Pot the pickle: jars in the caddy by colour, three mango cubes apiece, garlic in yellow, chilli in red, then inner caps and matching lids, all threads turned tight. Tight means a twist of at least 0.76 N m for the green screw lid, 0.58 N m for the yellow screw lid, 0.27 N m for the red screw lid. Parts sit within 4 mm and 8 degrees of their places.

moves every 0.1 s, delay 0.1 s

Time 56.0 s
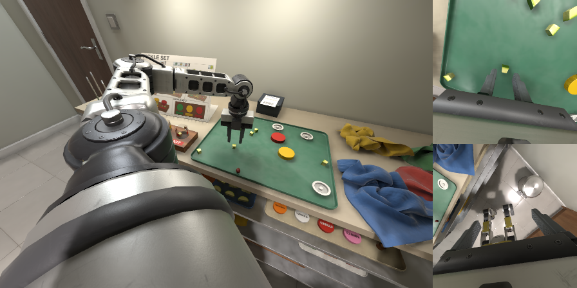C542 R594532233500600500546500411110e590490162 L520598366500600500598500481034e451531349 E563542

L500514500
L500515500
L499514500
L500510500
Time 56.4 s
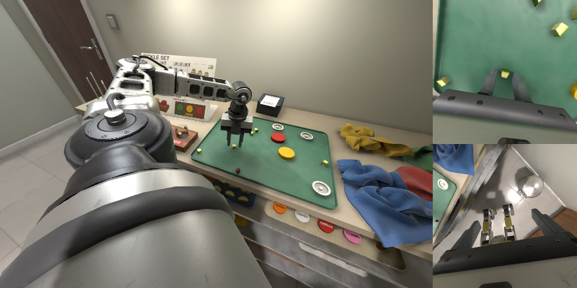C542 R594532233500600500546500411110e590490162 L520603366500600500598500481034e452531349 E563542

L500505499
L500502500
L500500500
hold
L500500500500500500476
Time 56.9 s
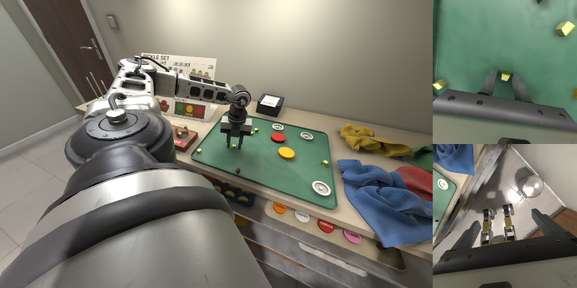C542 R594532233500600500546500411110e590490162 L520605366500600500598500481034e453532349 E563542

L500500500
hold
hold
hold
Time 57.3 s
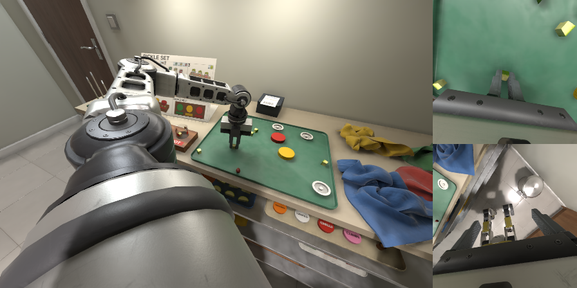C542 R594532233500600500546500411110e590490162 L520605366500600500598500481014e453532349 E563542

hold
L500493500
L498486501
L486481505500502500500
L471479509500504500500
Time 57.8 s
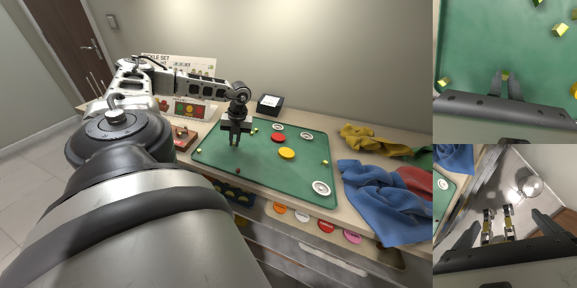C542 R594532233500600500546500411110e590490162 L519602366500600500598500481014e452531349 E563542

L458478513500505499500
L449480516500506500500e461502476
L445482517500507501500e463505474
L444483518499508501500
